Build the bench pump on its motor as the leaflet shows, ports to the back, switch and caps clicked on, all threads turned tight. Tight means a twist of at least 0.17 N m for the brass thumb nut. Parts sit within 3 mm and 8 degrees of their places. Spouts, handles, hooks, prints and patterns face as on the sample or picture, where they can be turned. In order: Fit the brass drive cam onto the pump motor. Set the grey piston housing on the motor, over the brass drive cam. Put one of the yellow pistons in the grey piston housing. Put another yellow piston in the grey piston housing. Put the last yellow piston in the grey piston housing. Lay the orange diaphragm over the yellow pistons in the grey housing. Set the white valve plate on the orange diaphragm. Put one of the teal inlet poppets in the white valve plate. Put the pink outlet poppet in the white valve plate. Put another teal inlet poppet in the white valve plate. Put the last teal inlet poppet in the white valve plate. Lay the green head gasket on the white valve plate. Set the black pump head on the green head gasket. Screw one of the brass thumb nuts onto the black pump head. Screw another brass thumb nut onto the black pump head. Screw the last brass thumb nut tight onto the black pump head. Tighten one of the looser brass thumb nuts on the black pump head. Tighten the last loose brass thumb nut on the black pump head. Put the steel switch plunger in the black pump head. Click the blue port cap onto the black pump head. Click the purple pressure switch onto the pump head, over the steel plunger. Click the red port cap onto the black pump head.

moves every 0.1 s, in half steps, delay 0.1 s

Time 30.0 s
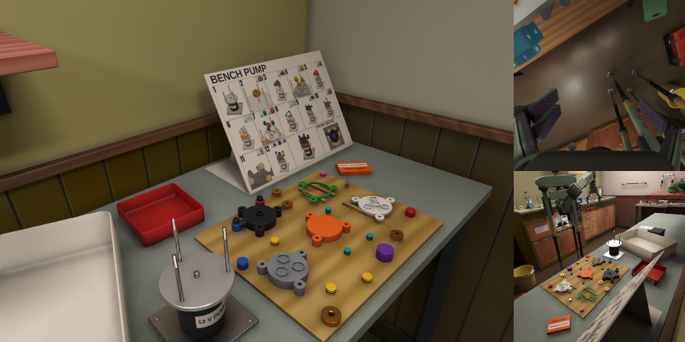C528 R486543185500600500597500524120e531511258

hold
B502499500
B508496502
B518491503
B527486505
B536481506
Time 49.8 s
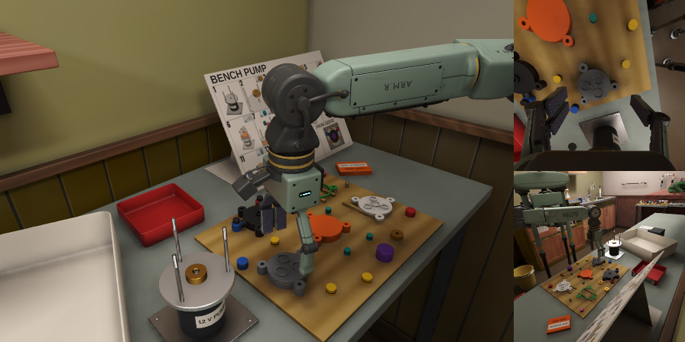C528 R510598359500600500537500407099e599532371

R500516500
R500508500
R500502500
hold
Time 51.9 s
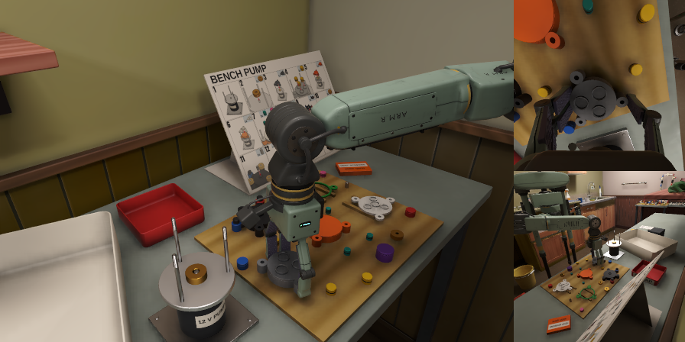C528 R510605360500600500533500406087e599533371

R495418498499570498500
R489410496499588498500
R483408493500602500500e482458491
R479412488502610499500e478484500
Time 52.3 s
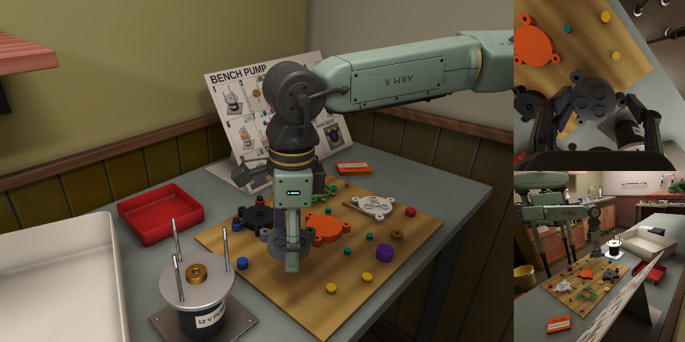C528 R508588359500600500482500402087e598522368

R473422486500614500500e471484501
R465428484500612500500e461482501
R459434480500612500500e453474499
R452442474500614500500e442478499
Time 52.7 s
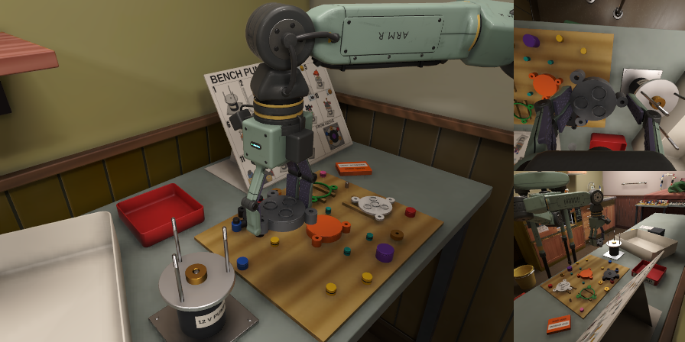C528 R502572356500600500417500444087e590519369

R441452471500614500500e433480499
R432462466500610500500e424488499
R424478463500608500500e415494499
R421490461500604500500e415484490
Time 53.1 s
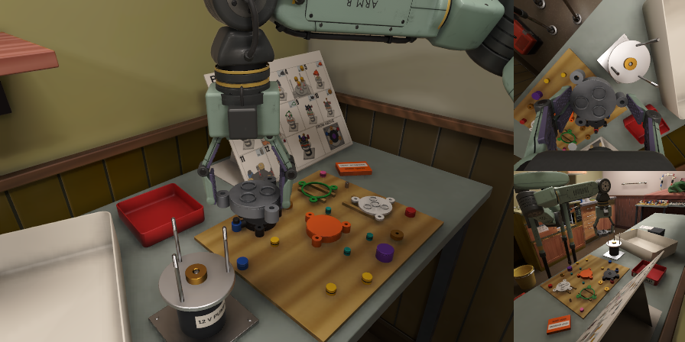C528 R490563350500600500402500520087e575516368

R427504464501584502500e427486487
R439510470501564502500e437508495
R456514479501542502500e455516500
R474514488500524500500
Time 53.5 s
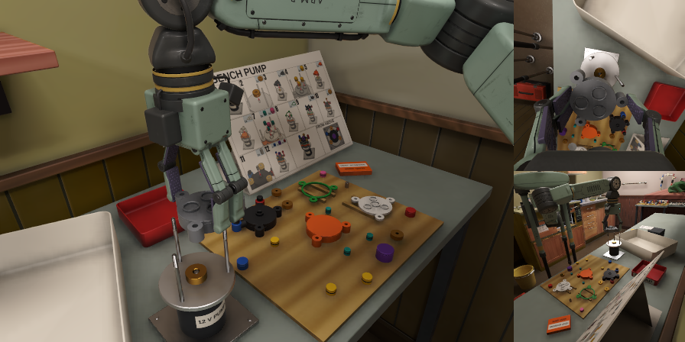C528 R476564343500600500427500569087e561516367

R490508494500510500500
R496502497
hold
hold
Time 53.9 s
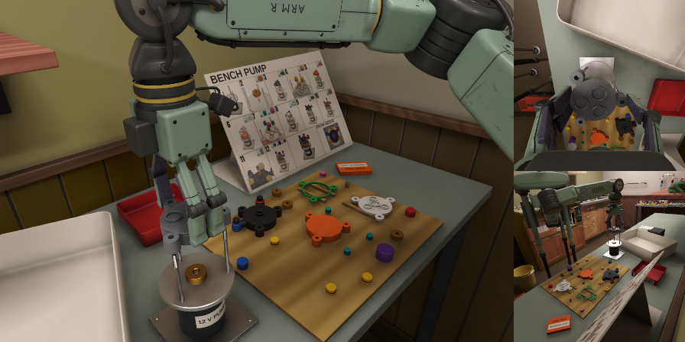C528 R473565342500600500433500574087e559516366

hold
R500506500
R500512500
R500518500
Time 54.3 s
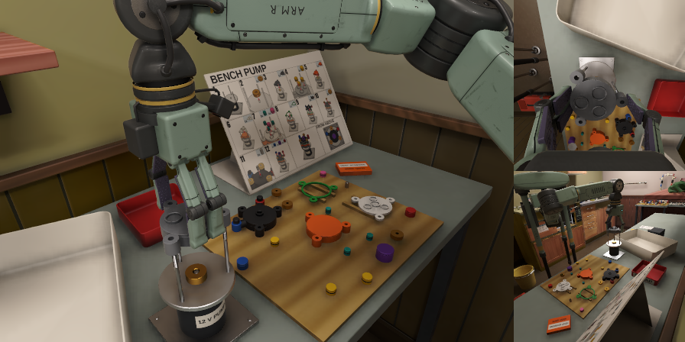C528 R473567342500600500432500574087e559516366

R500524500
R500536500
R500548500
R500554500
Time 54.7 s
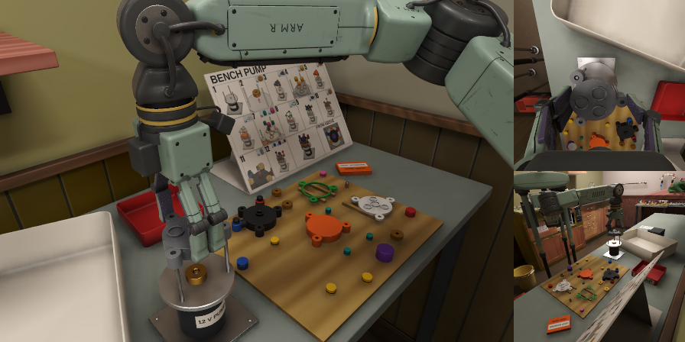C528 R473574342501600500432500574087e559519368

R500556500
R500552500
R500544500
R500532500
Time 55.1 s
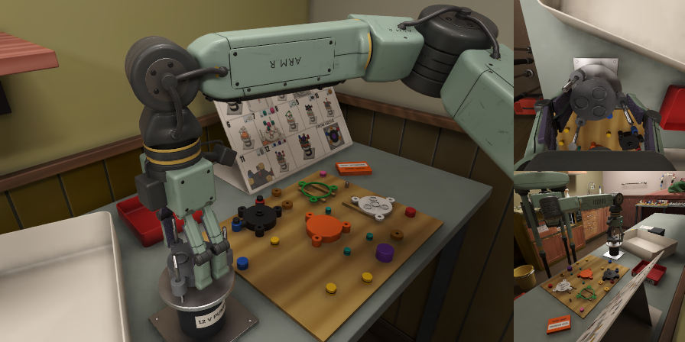C528 R473585342501600500432500574087e559523369

R500518500
R500508500
hold
hold
R500502500500502500510
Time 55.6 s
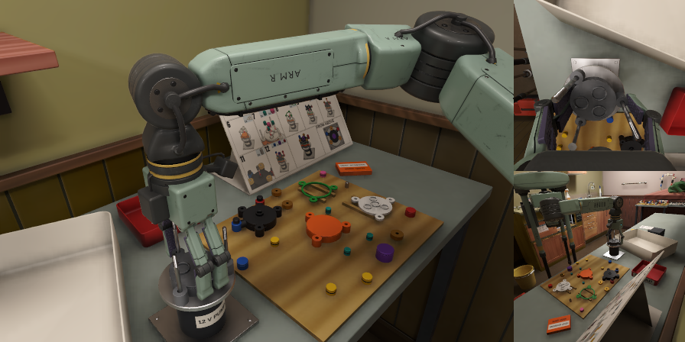C528 R473587342500600500432500574087e559524370

R500502500500502500507
hold
hold
hold
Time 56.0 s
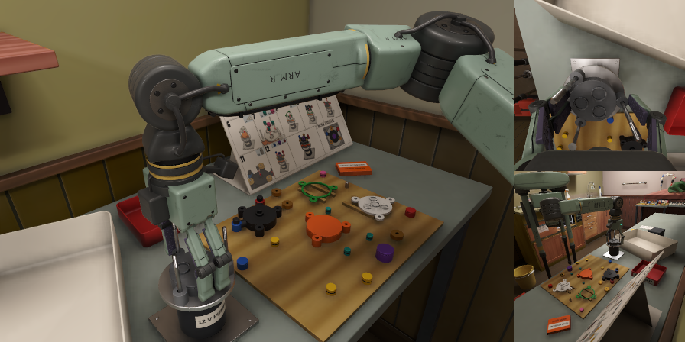C528 R473587342500600500433500574094e559524370

hold
R500488500e501504502
R500472500e502496499
R500444500
R500418500
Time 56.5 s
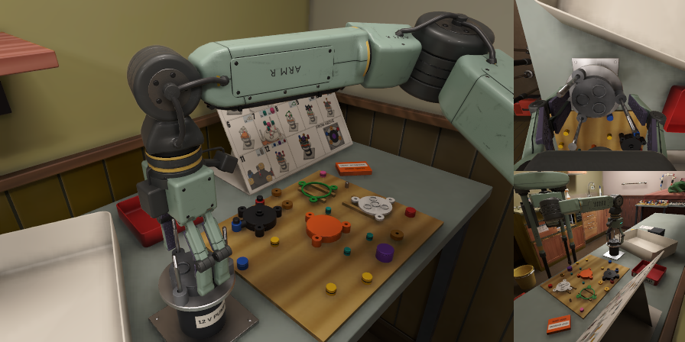C528 R473582342500600500433500574094e559523369

R502402499
R507404501500500500460
R524428504500500500460
R546462509500500500460
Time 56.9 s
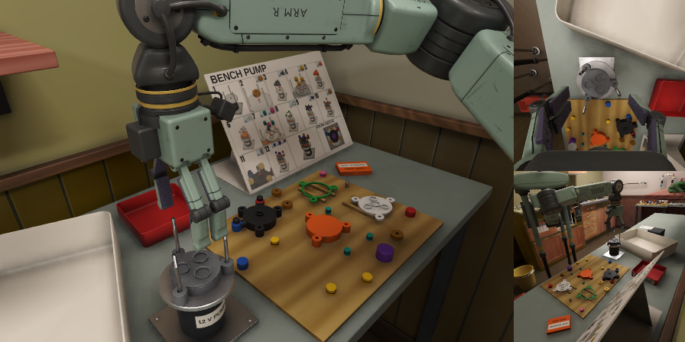C528 R475563342500600500433500574089e561514366

R574500515500500500460e573508513
R594530519500500500460
R601552520499500498460
R598562519499498498463
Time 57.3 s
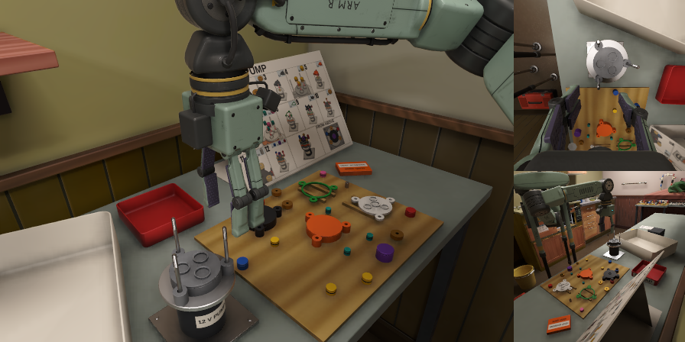C528 R493567345500600500433499574055e579517369

R596570518
R593574517e597548502
R590578516e594552497
R585580514e591552491
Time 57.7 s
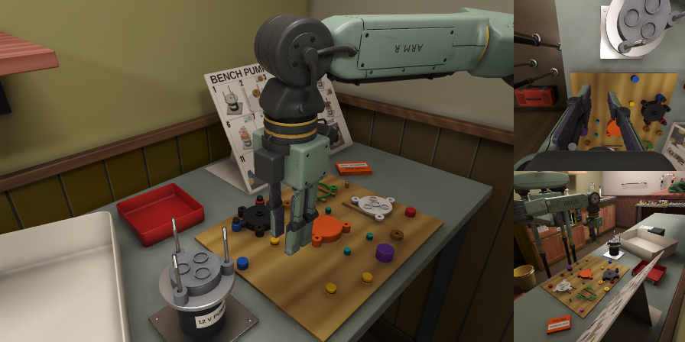C528 R512582349500600500432500574027e600527369

R575578512
R559570511
R539552508
R520534504
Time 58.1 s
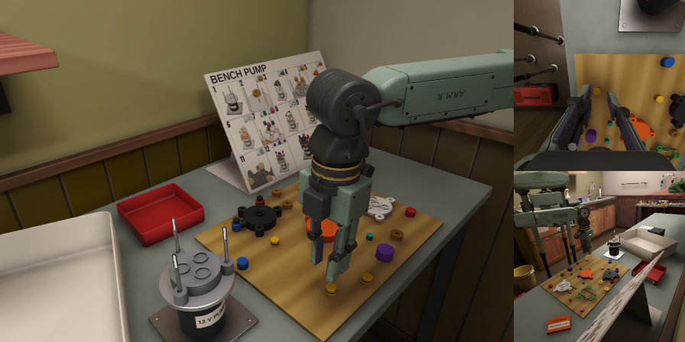C528 R525597351500600500432500574027e614535366

R507518501
R503508501
hold
hold
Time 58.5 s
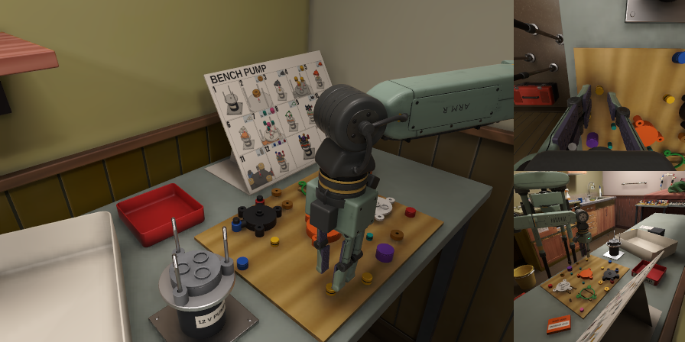C528 R526599351500600500432500574027e615536366

hold
R500506500
R500514500
R500526500
R501534502
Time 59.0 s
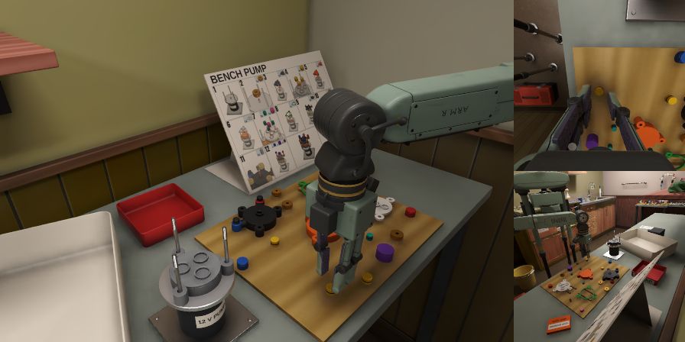C528 R526602351500600500432500574027e614537367

R500530500
R500518500500500500481
R500510500
hold
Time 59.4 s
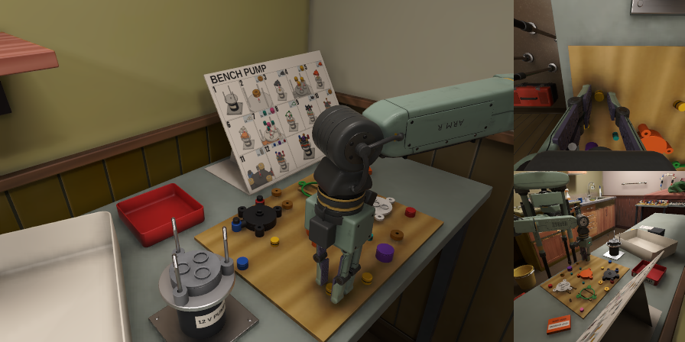C528 R526606352500600500432500574021e614539367

R500502500
hold
hold
R500490500
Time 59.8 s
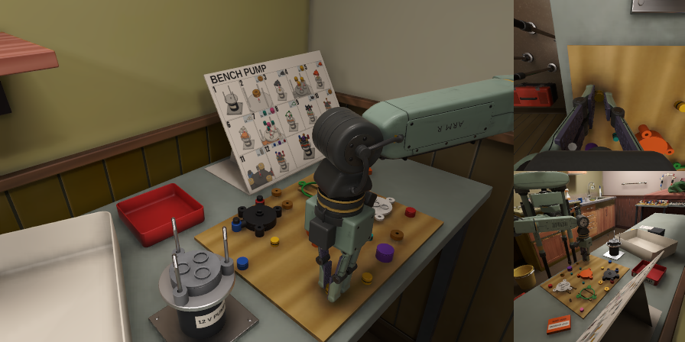C528 R526607352500600500432500574015e614539367

R497474499
R490448498500496500500e494484501
R479428494500492500500
R462412490500488500500
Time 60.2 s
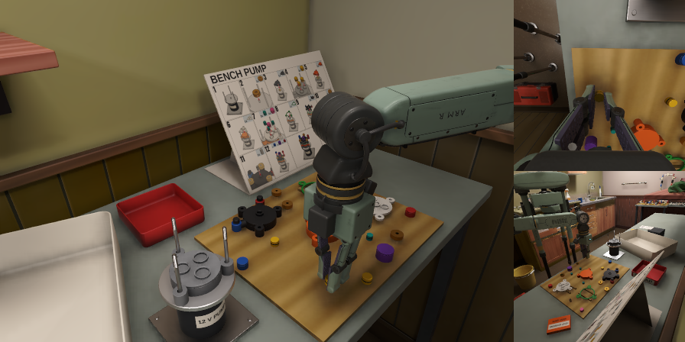C528 R524597351500600500431500572015e613536367

R447408483500484500500
R434408479500480500500
R427412478500478500500
R419416475500476500500
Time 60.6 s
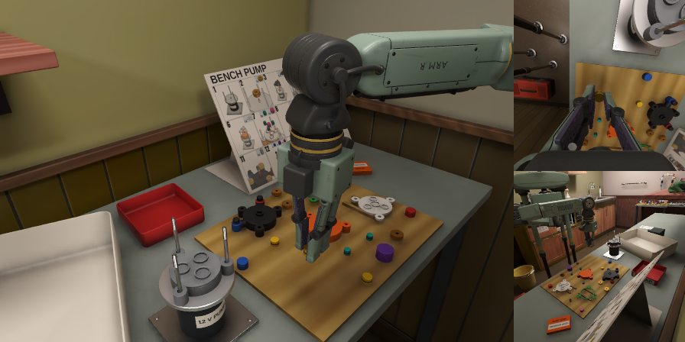C528 R512579347500600500422500562015e599525369

R416424474498478501500e405466506
R414432473498478501500e401472502
R411438472500478500500e398472496
R408452471501480502500e397474490
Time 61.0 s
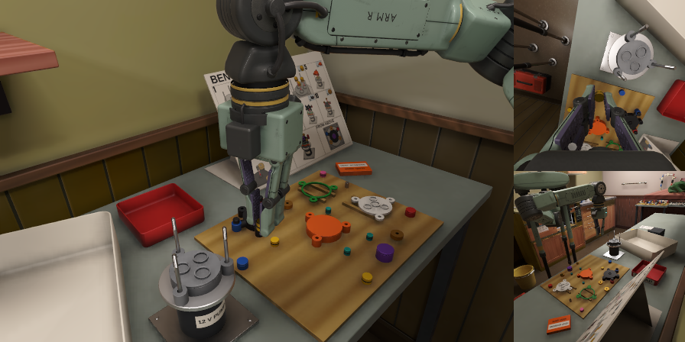C528 R494564342501600500413501549015e578519369

R410470470501484502500e404482486
R427504478501488502500
R448534485501492502500
R475562494
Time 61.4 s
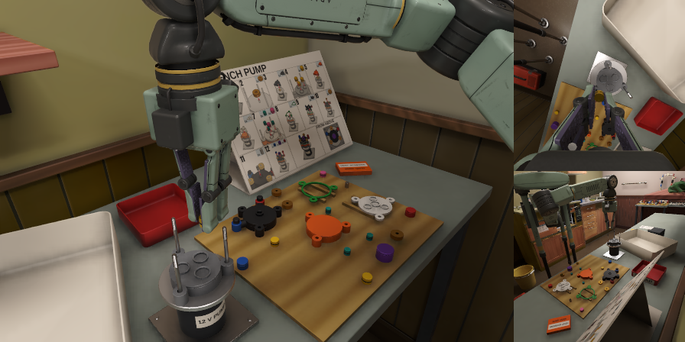C528 R479563337500600500409500541015e562517367

R493574499500498500500
R500564500
R500538500
R500518500
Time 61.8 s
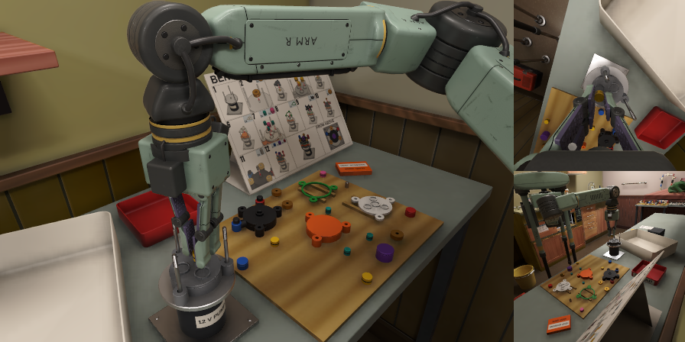C528 R478575337501600500408500540015e561522369

hold
hold
hold
R503506501
R503514501
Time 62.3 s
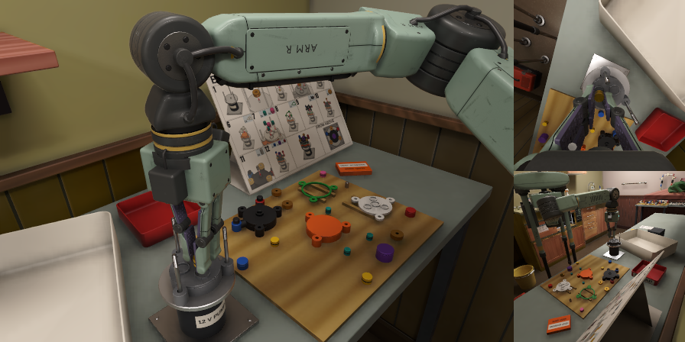C528 R478576337500600500408500540015e562523369

R501520502
R501518502
R500516500
R500512500
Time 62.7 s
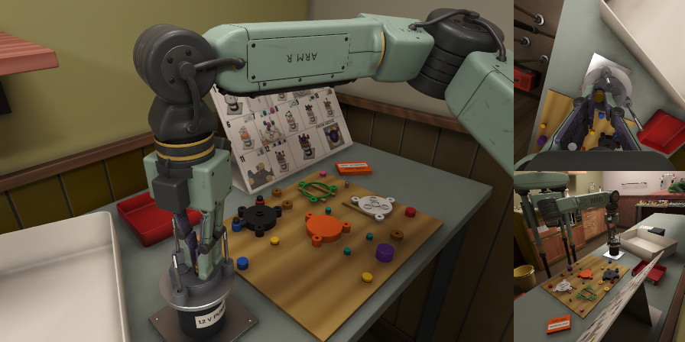C528 R478580337500600500408500540015e562524370

R500508500
hold
hold
R500504500500500500510
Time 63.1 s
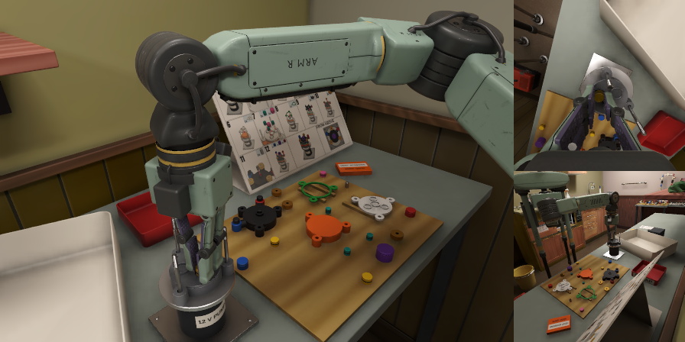C528 R478581337500600500408500540015e562524370

R500502500500500500506
hold
hold
hold
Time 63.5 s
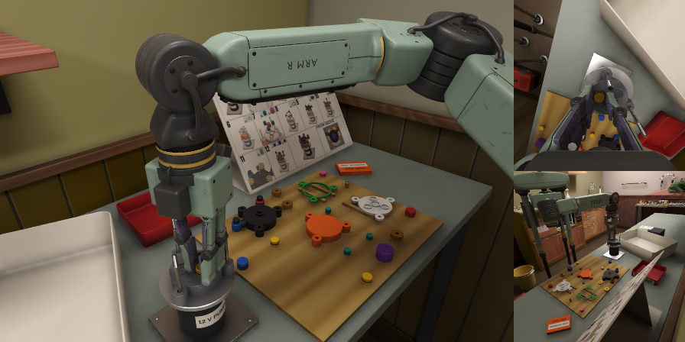C528 R478581337500600500408500540021e562524370

hold
R500488500
R500474500e502494499
R500448500e500484496
R500428500e500474491
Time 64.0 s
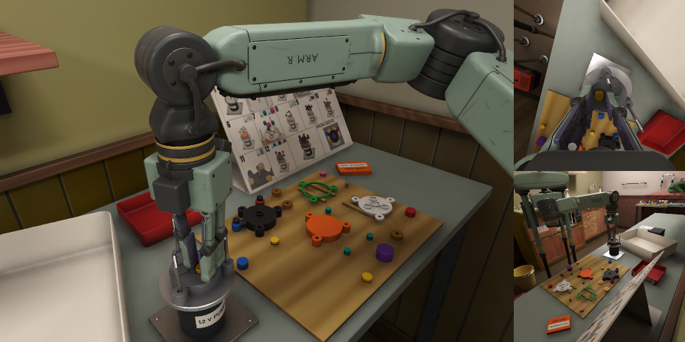C528 R478577337500600500408500540021e562523370

R502422504500496500500
R508426512500492500506
R519452531500484500500
R533480553500478500500
